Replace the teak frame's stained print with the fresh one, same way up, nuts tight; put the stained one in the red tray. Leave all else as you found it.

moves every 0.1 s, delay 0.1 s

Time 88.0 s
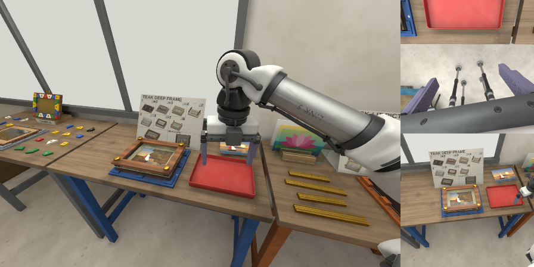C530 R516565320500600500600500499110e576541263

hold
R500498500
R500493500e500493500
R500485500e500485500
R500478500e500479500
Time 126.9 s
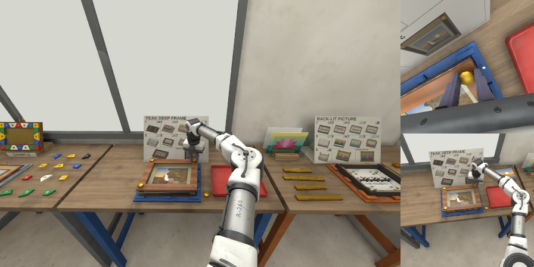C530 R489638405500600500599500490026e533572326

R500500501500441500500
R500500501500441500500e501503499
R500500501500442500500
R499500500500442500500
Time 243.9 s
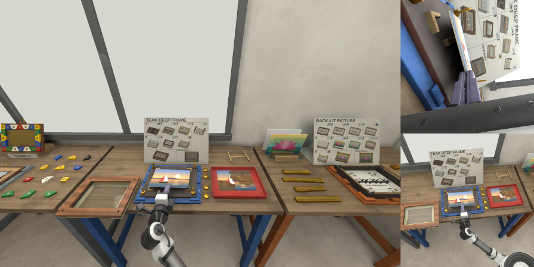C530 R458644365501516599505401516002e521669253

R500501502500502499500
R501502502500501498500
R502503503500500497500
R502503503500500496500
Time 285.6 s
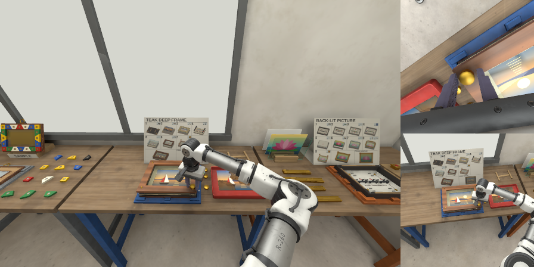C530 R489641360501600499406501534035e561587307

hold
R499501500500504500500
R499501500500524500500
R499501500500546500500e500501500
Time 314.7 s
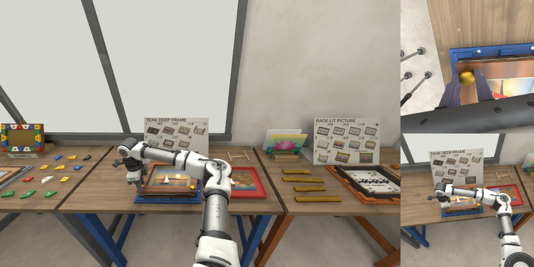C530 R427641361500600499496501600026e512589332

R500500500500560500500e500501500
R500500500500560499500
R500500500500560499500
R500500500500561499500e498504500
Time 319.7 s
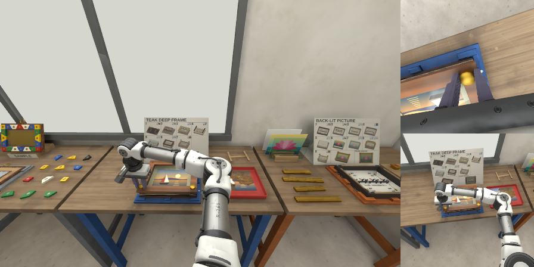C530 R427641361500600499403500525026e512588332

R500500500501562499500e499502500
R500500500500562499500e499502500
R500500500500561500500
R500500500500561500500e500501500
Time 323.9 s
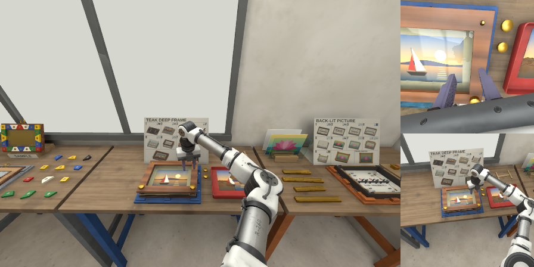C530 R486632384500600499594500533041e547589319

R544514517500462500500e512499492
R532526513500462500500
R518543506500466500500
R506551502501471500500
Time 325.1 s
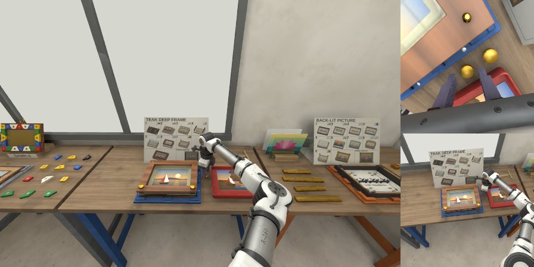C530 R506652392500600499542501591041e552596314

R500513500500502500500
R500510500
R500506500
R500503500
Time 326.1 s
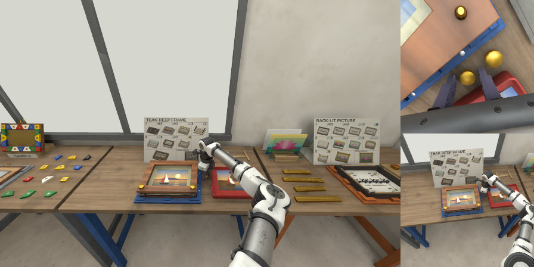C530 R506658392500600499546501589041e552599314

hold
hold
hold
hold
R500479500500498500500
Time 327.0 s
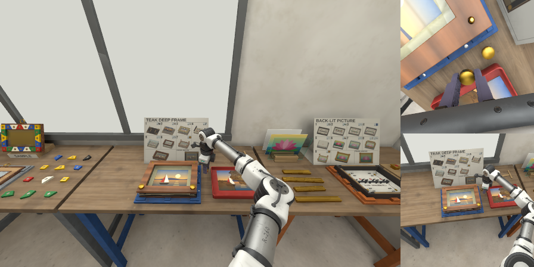C530 R506642392500600499531501595026e552593315

R481465504500463500500e488478510
R466477506500462500500
R454488508500463500500
R445498510500463500500
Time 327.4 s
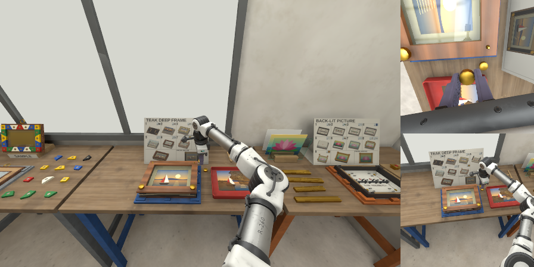C530 R496629394500600499478501598026e548583319

R442500511500463501500e459497522
R441501511500462501500e454496520
R441500511500462500500e452496517
R440500511501462500500
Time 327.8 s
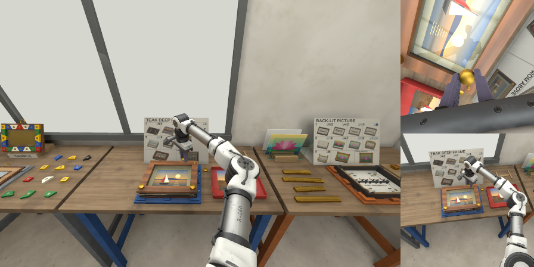C530 R472629398500600499432501573026e531582327

R440500510501463501500
R440501510500463501500
R441501511500463500500
R442501511501462500500
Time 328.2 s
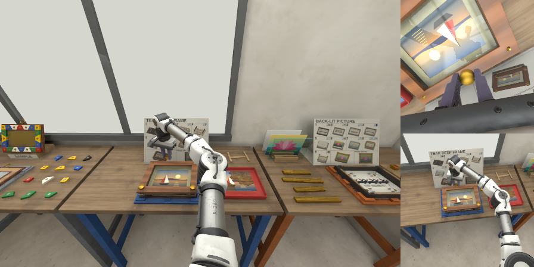C530 R448630402500600498404501528026e508582333

R446502510501462501500
R460505507501463501500
R475507504501465500500
R490506503501477500500
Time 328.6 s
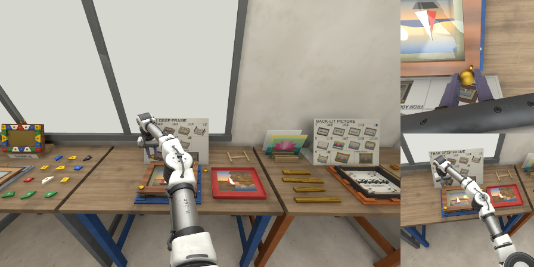C530 R429631405500600499403500475026e481580332

hold
hold
hold
R501506500
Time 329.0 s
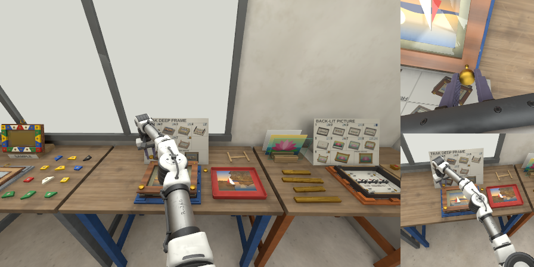C530 R427633406500600500407500462026e476580331

R501513500
R501517500
R501516500
R500512500
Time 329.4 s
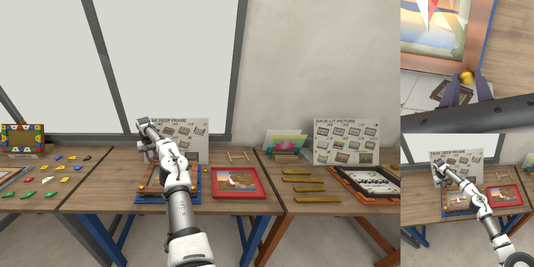C530 R427638406500600499407500462026e477583331

R500508500
R500505499
R500504499
hold
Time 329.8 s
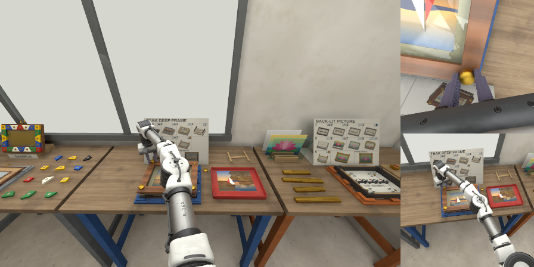C530 R427641406500600500407500462026e478585331

hold
R500501500500525500500e499498501
R500502500500549500500
R500502500500562500500
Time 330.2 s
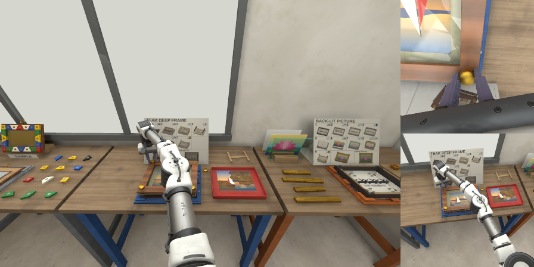C530 R427641406500600500401500484026e478585331

R500502500500563499500e499500499
R500502500500563499500
R500502500500563500500
R500502500500563500500
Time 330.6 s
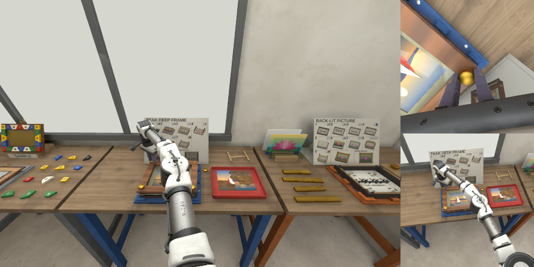C530 R427641406500600500425500566026e478584331

R499502500500563499500e497499499
R499502501500563499500
R499502501500562500500
R499502501500562500500
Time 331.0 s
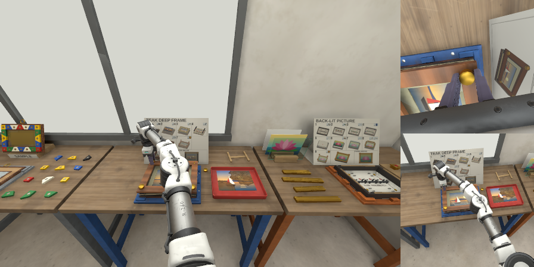C530 R427641406500600499515501599026e477585331

R499502501501563500500e501500501
R499502501501563499500
R499502502501563500500
R499502502501563500500
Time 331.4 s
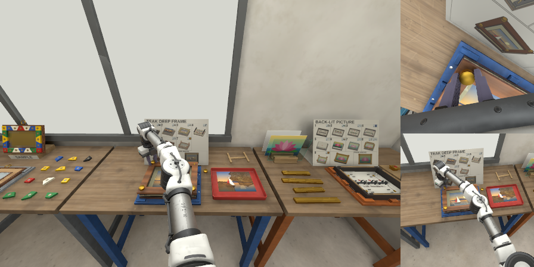C530 R427643406501600499580500560026e477587331

R500502502501563500500e501500501
R500502502501563499500
R500502502501563499500
R500502502501563499500
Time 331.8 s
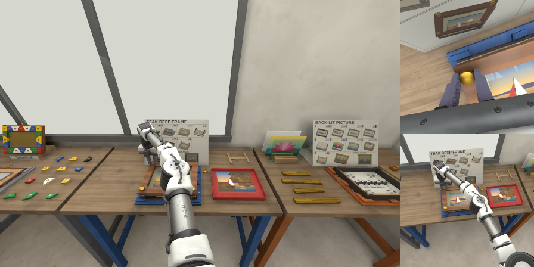C530 R427644406500600499594499465026e477588331

R500502502501563500500e501501502
R500502502501563500500
R501502502500563499500
R501502501500563499500
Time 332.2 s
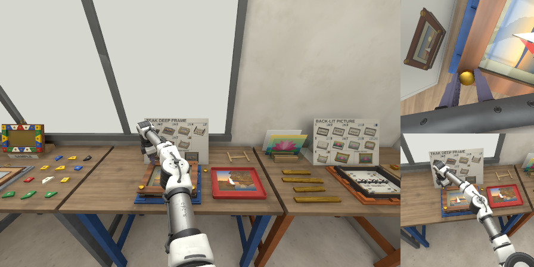C530 R427642406500600499542499409026e477586331

R501502501501563499500e502500501
R501502501501563499500
R501502501501559499510
R501502501500538499509
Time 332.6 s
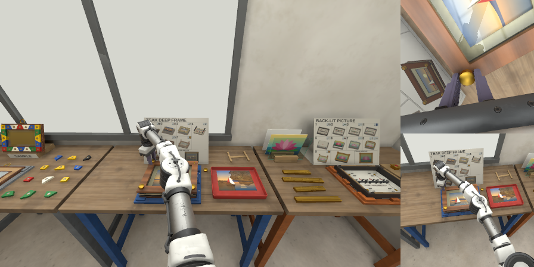C530 R427641406500600499456499410026e477585331

R501502501500515500500
hold
hold
hold
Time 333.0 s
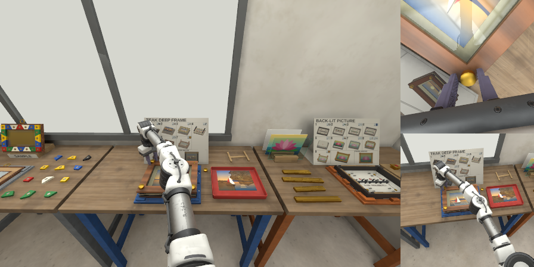C530 R427641406500600499437499422035e477586331

hold
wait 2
R500499500500477500500
R500499499500453500500
R500499499500441500500e503497501
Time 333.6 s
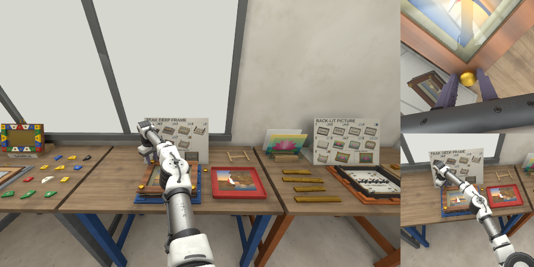C530 R427641406500600499446499416035e477586331

R500500500500440501500
R500500501500440501500
R500500500499440501500
R500500500500440500500
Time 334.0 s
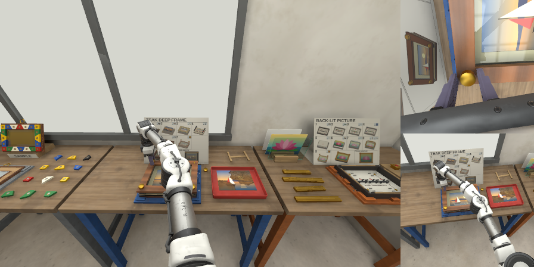C530 R427641406500600500527500404035e478585331

R500500500500439500500e500497500
R500500500500439500500
R500499500500440500500
R500500500499440500500
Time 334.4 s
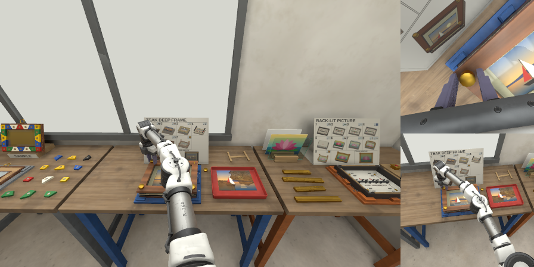C530 R427641406500600500590500457035e478585331

R500500500499439500500
R500500500500439501500e500497500
R500500500500440501500
R501500500500440500500
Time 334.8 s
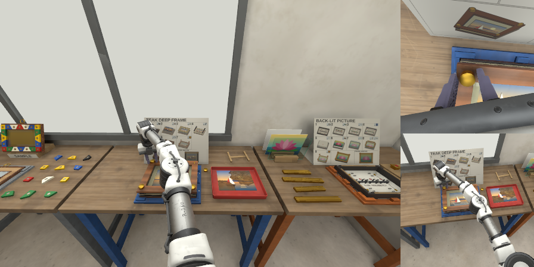C530 R427643406500600499587500550035e478586331

R500502499500440500500
R499500501500439500500
R500500500500439500500
R500500500500440500500
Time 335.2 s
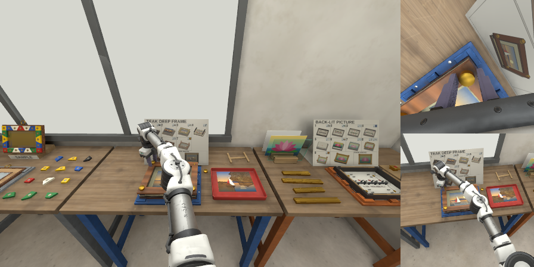C530 R427644406500600500530500596035e477587331

R500500500499440501500e501496500
R500500500499440501500
R501499501500443500486
R500499500500463500500
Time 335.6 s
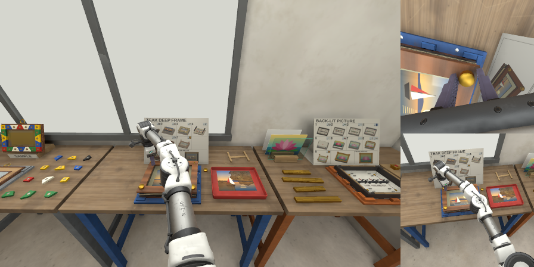C530 R427641406500600499447501585035e477584331

R499500500500485500500
hold
R500500500
hold
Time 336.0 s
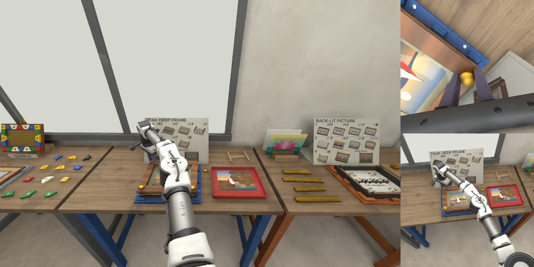C530 R427641406500600499423501563026e477584331

R500500500500504500500
R500500500500524500500
R499500500501546500500
R499500500501558500500
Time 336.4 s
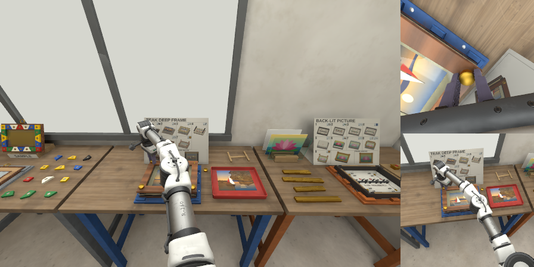C530 R427641406500600499431501572026e477584331

R499500500500560500500e500499500
R500500501500561500500
R499500501500561500500
R499500501500561499500
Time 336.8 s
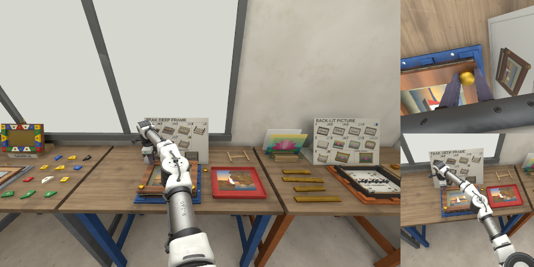C530 R427641406500600499507501600026e478585331

R499500501501561499500e499497500
R499500501501561500500
R500500502501560500500
R500500502501560500500
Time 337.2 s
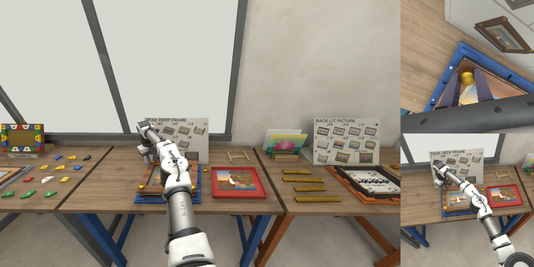C530 R427641405500600499580500560026e478584331

R500500502501561500500
R500500502501561499500
R500500502500561499500e498497499
R500500502501561499500
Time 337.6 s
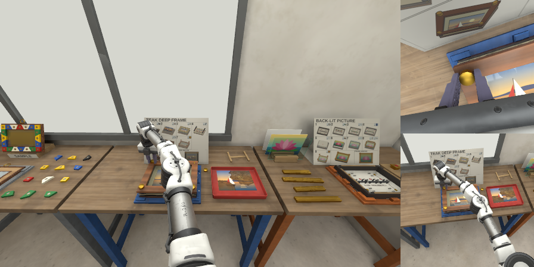C530 R427641405500600499598500479026e477586331

R501500502501561499500
R501500502501561500500
R501500501501561500500
R501500501500561499500
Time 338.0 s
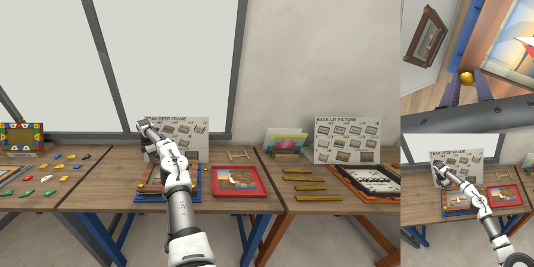C530 R427639405500600499548499412026e478583331

R501500501500561499500
R501500501500561499500e498498499
R501500501501556499510
R501500501501536499509
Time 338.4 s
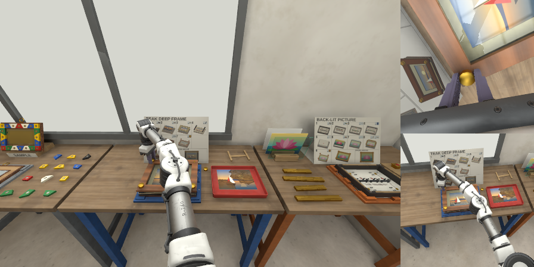C530 R427639406500600499465499406026e477584331

hold
R501500500500502500500
hold
hold
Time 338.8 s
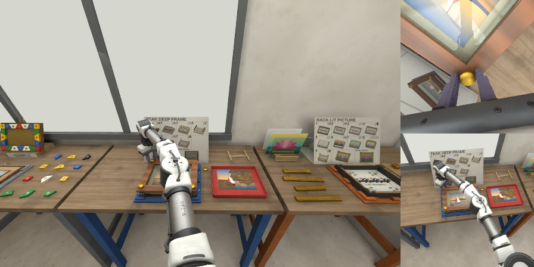C530 R427640406500600499437499422035e478584331

hold
hold
hold
R500500500500477500500
R500500500500453500500
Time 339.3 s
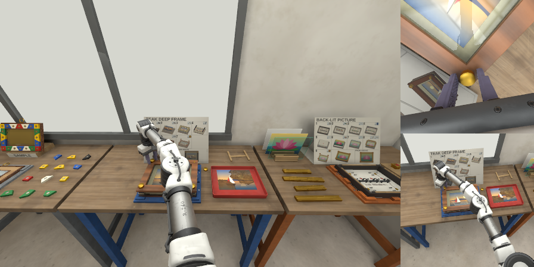C530 R427640406500600499439500421035e478584331

R500501500500441500500
R500500500500440501500
R500500500499440501500
R500500501500440500500e499496500
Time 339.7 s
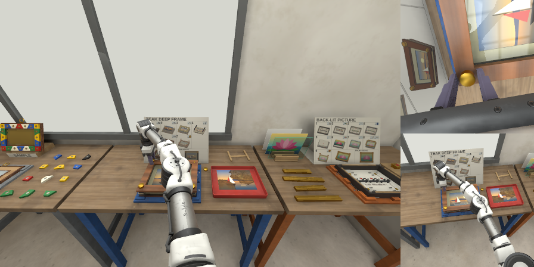C530 R427640406500600499527499404035e478585331

R499500500500439500500
R500499500500439500500
R500500500499440501500
R500501500499440501500
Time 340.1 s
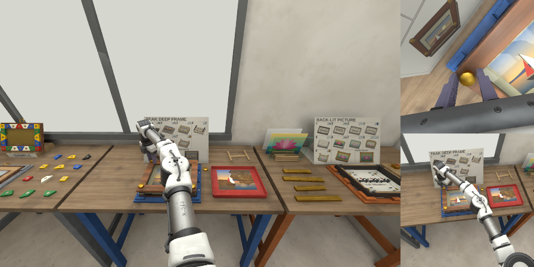C530 R427640406500600500585500448035e478584331

R500500500500440500500
R500500500500439500500e500497500
R500500500500439500500
R500500500500440500500
